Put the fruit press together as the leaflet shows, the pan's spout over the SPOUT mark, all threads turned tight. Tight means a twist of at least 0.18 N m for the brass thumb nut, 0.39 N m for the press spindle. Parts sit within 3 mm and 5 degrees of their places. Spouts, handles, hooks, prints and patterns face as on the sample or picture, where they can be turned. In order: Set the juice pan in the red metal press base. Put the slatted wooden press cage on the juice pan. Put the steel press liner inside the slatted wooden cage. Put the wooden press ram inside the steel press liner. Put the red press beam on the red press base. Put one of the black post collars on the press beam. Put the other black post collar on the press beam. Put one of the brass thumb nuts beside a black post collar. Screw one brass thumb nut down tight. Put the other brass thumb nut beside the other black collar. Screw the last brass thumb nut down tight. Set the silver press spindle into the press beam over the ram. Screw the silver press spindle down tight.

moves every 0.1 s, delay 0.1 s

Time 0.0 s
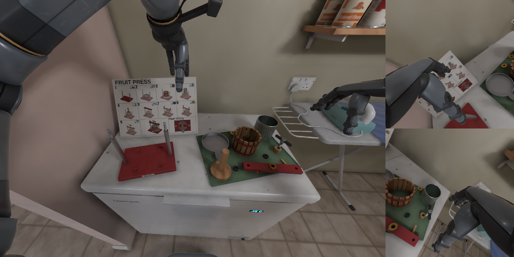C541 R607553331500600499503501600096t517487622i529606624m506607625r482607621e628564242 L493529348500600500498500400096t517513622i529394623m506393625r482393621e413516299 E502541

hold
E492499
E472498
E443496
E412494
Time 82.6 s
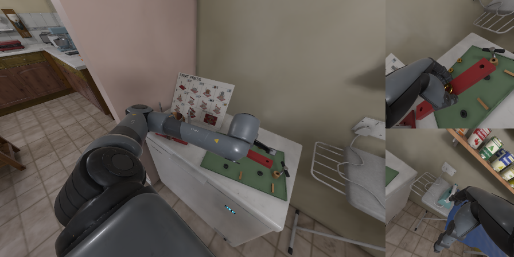C543 R647552240500600500566501575096t517487622i529606623m506607625r482607621e606563158 L555604338501600500440500420027t517476623i525433625m506432624r486433621e454569342 E542543

L471476537501497501500
L470477536500496501500
L468478536500496500500e464470489
L466480535500496500500e465464486
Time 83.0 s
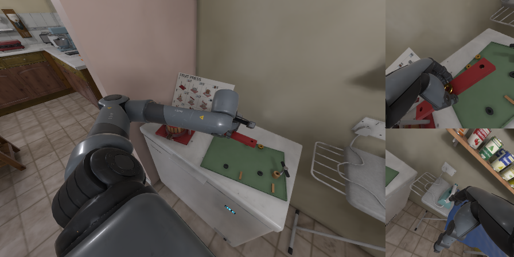C543 R647552240499600500566501575096t517487622i529606623m506607625r482607621e606563158 L541594354500600500444500417027t517476623i525433625m506432624r486433621e438558340 E542543

L464481534501496501500
L462483533501496501500
L461485532500496500500
L459487531500497500500
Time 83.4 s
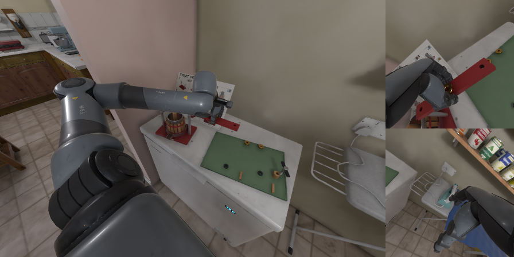C543 R647552240500600499566501575096t517487622i529606623m506607625r482607621e606563158 L525588370500600500449500414027t517476623i525433625m506432624r486433621e423542332 E542543

L458489530500497500500
L457490528500496500500
L456491527501496500500
L455491527501496501500
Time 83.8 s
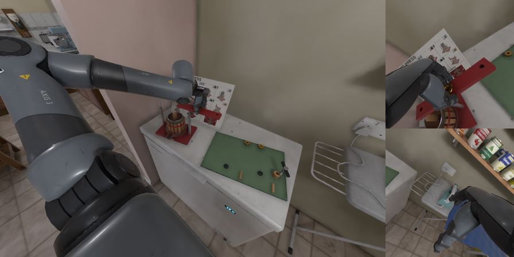C543 R647552240500600499566501575096t517487622i529606623m506607625r482607621e606563158 L506584383500600500453500412027t517476623i525433625m506432624r486433621e417518318 E542543

L455492527500496501500
L455493526500496500500
L456494525500496500500
L462497522
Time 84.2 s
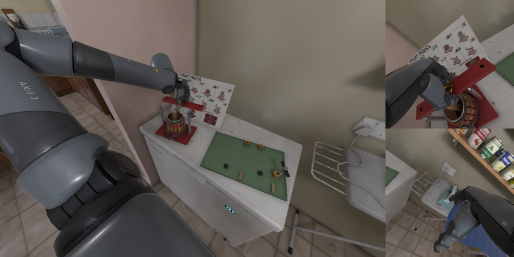C543 R647552240500600499566501575096t517487622i529606623m506607625r482607621e606563158 L486582395500600499458500409027t517476623i525433625m506432624r486433621e418507309 E542543

L470502517501498501500
L482509509
L493512503
L500508499500500500500
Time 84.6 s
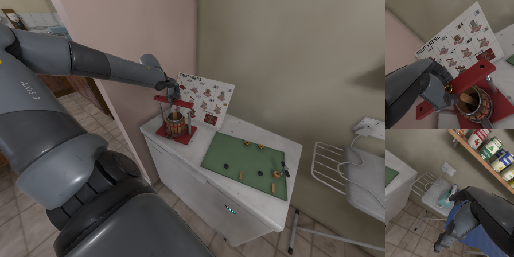C543 R647552240500600499566501575096t517487622i529606623m506607625r482607621e606563158 L475586401500600500460500408027t517476623i525433625m506432624r486433621e417506308 E542543

hold
hold
L500496498
hold
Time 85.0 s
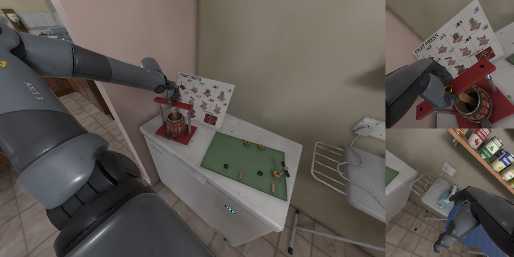C543 R647552240500600499566501575096t517487622i529606623m506607625r482607621e606563158 L475587401500600500460500408027t517476623i525433625m506432624r486433621e417507309 E542543

L501499499500501500500
L502501499500502500500
L501502499500502499500
L500502499
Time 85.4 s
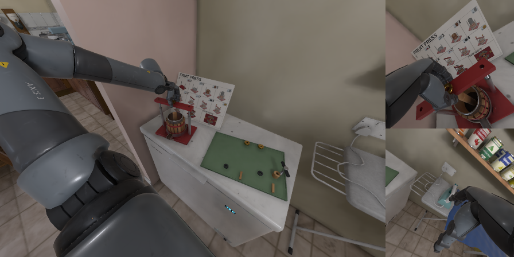C543 R647552240500600499566501575096t517487622i529606623m506607625r482607621e606563158 L475589401500600500458500409027t517476623i525433625m506432624r486433621e417508309 E542543

L500502499
L500502498
L500502498
L501502499
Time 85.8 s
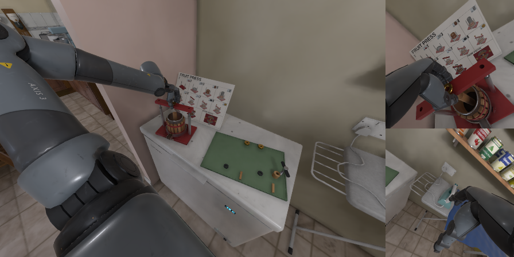C543 R647552240500600499566501575096t517487622i529606623m506607625r482607621e606563158 L475591401501600500458500409027t517476623i525433625m506432624r486433621e417508310 E542543

L501502499
L500502499
L500503499
L500502499
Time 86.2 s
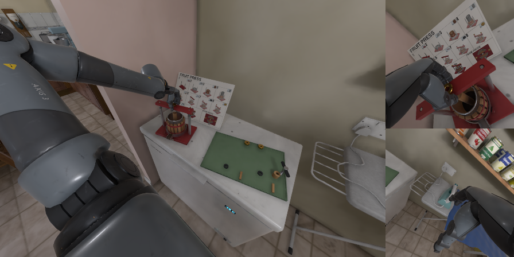C543 R647552240500600499566501575096t517487622i529606623m506607625r482607621e606563158 L476594401501600500458500409027t517476623i525433625m506432624r486433621e417509311 E542543

L500502498
L500502498
L500502499
L500502499
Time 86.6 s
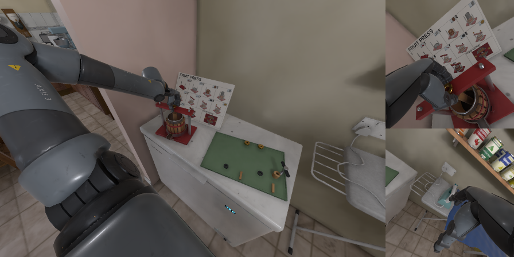C543 R647552240500600499566501575096t517487622i529606623m506607625r482607621e606563158 L475596401501600500458500409027t517476623i525433625m506432624r486433621e417510312 E542543

L500502499
L501502499
L501502499
L500502498
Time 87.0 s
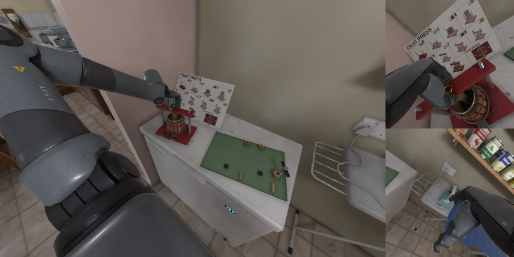C543 R647552240500600499566501575096t517487622i529606623m506607625r482607621e606563158 L476598401501600500458500409027t517476623i525433625m506432624r486433621e417511313 E542543

hold
L500497499
hold
hold
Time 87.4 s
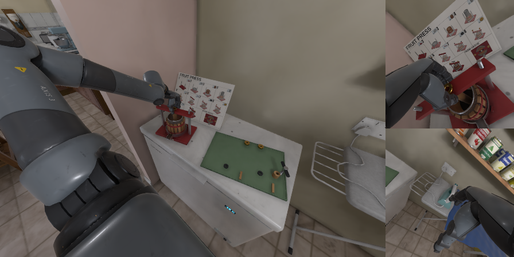C543 R647552240500600499566501575096t517487622i529606623m506607625r482607621e606563158 L476599401501600500458500409027t517476623i525433625m506432624r486433621e417512313 E542543

L500497499
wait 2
L500499499t503470490i499518494m500508497r500504499
Lt501489498i500506499m500503499r500501500
Lt500501500i500499500m500499500r500499500
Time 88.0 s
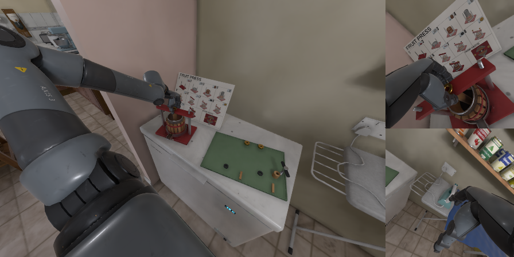C543 R647552240500600499566501575096t517487622i529606623m506607625r482607621e606563158 L476599401501600500458500409028t516477623i525433625m506432624r486433621e417512313 E542543

Lt500501500i500499500m500499500r500499500
Lt500501500i500498500m500498500r500498500
Lt500501500i500498500m500498500r500497500
Lt500504500i501494500m500494500r499494500
Lt500507500i501492500m500493500r499493500
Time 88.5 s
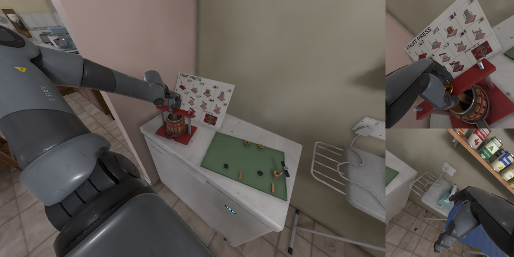C543 R647552240500600500566501575096t517487622i529606623m506607625r482607621e606563158 L476599402501600500458500409033t516480624i526430625m506430625r485430621e417512313 E542543

Lt500505500
Lt500502500i500497500
hold
Lt500499500
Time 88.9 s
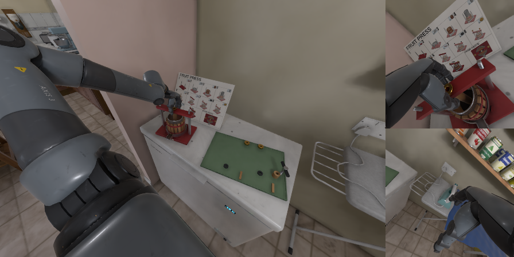C543 R647552240500600500566501575096t517487622i529606623m506607625r482607621e606563158 L476599401501600500458500409045t516484624i526423625m506423625r485423621e417512313 E542543

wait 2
L500491500
L500482500
L500481499
L500485499
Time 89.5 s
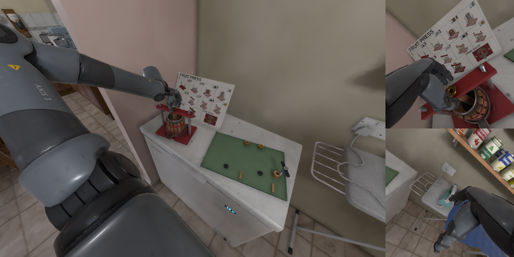C543 R647552240500600500566501575096t517487622i529606623m506607625r482607621e606563158 L476594401501600500458500409045t516484624i526423625m506423625r485423621e417510312 E542543

L500491500
hold
hold
hold
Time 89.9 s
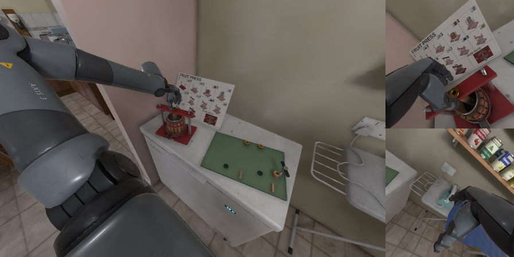C543 R647552240500600500566501575096t517487622i529606623m506607625r482607621e606563158 L476591401501600500458500409045t516484624i526423625m506423625r485423621e417508310 E542543

hold
Lt500503500i500496500m500504498r500501500
Lt500512501i501487501m500517488r501514494
Lt500522500i502478500m500530470r502530478
Lt500525498i502477498m500528461r502533459
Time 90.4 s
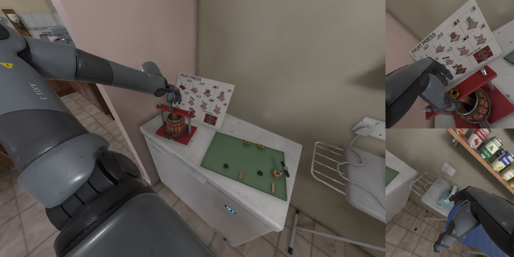C543 R647552240500600500566501575096t517487622i529606623m506607625r482607621e606563158 L476591401501600500458500409050t516491624i527414626m506434618r485432618e417509310 E542543

Lt501518497m500516467r501521456
Lm500502482r500508469
Lm500502492
Lm500500495r500500494
